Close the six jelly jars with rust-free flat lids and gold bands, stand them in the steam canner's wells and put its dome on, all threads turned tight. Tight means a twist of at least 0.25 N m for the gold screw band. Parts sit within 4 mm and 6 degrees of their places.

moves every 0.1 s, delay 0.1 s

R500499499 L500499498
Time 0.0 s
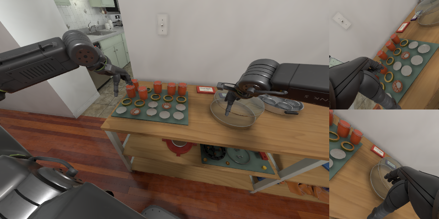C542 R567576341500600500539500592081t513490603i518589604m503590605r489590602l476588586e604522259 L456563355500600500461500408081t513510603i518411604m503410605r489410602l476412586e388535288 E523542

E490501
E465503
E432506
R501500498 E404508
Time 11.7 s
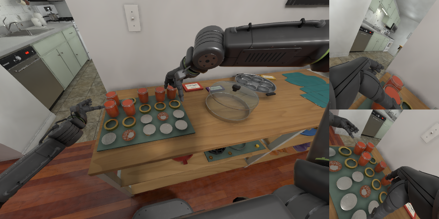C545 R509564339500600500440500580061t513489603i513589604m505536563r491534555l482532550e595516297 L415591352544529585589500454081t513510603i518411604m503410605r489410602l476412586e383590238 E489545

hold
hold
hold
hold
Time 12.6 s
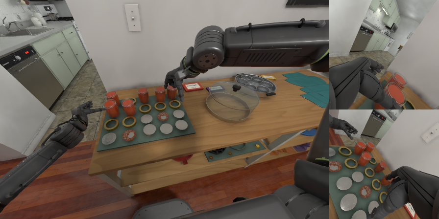C545 R509564339500600500440500580061t513489603i513589604m505536563r491534555l482532550e595516297 L414599350544529585589500454081t513510603i518411604m503410605r489410602l476412586e384593235 E489545

L498527495e505510493
L499516497
hold
hold
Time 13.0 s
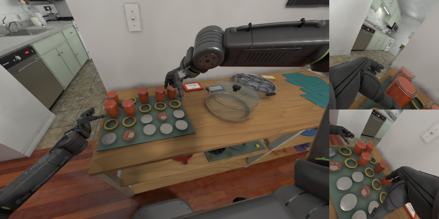C545 R509564339500600500440500580061t513489603i513589604m505536563r491534555l482532550e595516297 L414606349544529585589500454081t513510603i518411604m503410605r489410602l476412586e385596233 E489545

hold
hold
L503501503
L506504508
L510509517
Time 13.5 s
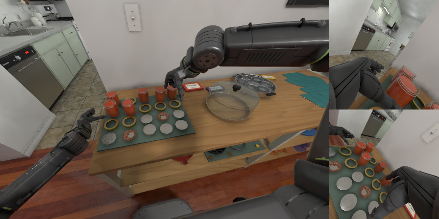C545 R509564339500600500440500580061t513489603i513589604m505536563r491534555l482532550e595516297 L414606351544529585589500454081t513510603i518411604m503410605r489410602l476412586e386597234 E489545

L514513525
L517515530
L518516531
L515513525
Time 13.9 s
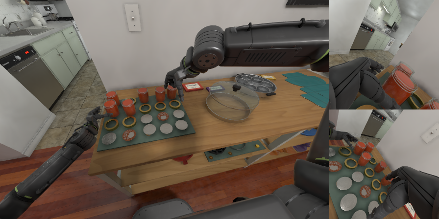C545 R509564339500600500440500580061t513489603i513589604m505536563r491534555l482532550e595516297 L419611359544529585589500454081t513510603i518411604m503410605r489410602l476412586e393603243 E489545

L511509517
L506504509
L503501503e502499506
hold
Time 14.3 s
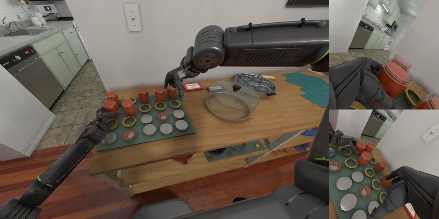C545 R509564339500600500440500580061t513489603i513589604m505536563r491534555l482532550e595516296 L422614365544529585589500454081t513510603i518411604m503410605r489410602l476412586e397606247 E489545

hold
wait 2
Lt500495501i500505501m500505500r500505500l500503502
hold
Lt500496501i500505501m500505500r500505500l500503502
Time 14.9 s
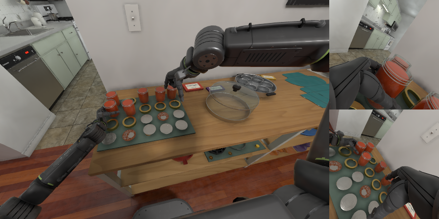C545 R509564339500600500440500580061t513489603i513589604m505536563r491534555l482532550e595516297 L422614365544529585589500454081t513508604i518414605m503413605r490413602l476413587e397605247 E489545

Lt500494500i500505500m500505500r500505500l500504502
Lt500494500i500505500m500505500r500505500
Li500504500m500505500r500505500l500503502
Lt500495500m500505500r500505500
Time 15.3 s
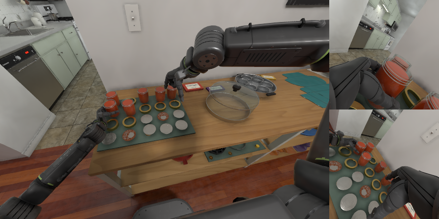C545 R509564339500600500440500580061t513489603i513589604m505536563r491534555l482532550e595516297 L422614365544529585589500454068t513501604i518420605m503419605r490419602l476418589e397605247 E489545

Lt500497500i500499500m500505500r500505500l500503501
Lt500487501i500507501m500503500r500505500l501505502
Lt501473499i500514501m500506500r500503500
Lt502462495i499520500m500510500r500505500
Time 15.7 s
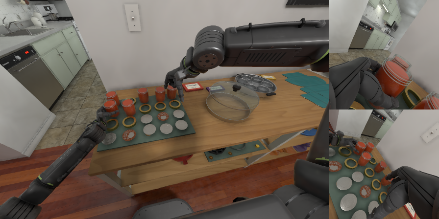C545 R509564339500600500440500580061t513489603i513589604m505536563r491534555l482532550e595516296 L422614365544529585589500454066t513499604i518421606m503420605r489422602l477423591e397605247 E489545

hold
L500497499t502464494m500511499r500506500
L500493499
L500485499
L500473499r501507501
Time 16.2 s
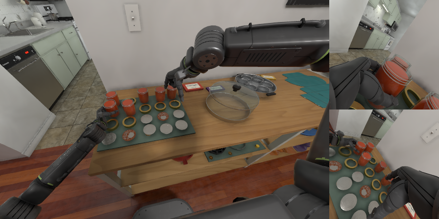C545 R509564339500600500440500580061t513489603i513589604m505536563r491534555l482532550e595516296 L422613365544529585589500454063t512497605i517422606m503421605r489422602l477424591e396605247 E489545

L501460498500501500500
L504449496500503500500e484477508
L509445490500507500500r501506500e480472505
L518446483501511500500e478470501
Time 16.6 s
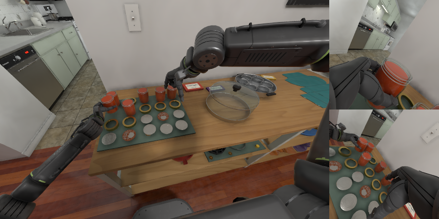C545 R509564339500600500440500580061t513489603i513589604m505536563r491534555l482532550e595516296 L423600364545529584588499453063t512497605i517422606m503421605r489422602l477424591e391598249 E489545

L528453475501516500500
L538464466501520500500
L545476460500524500500
L550488455500527500500
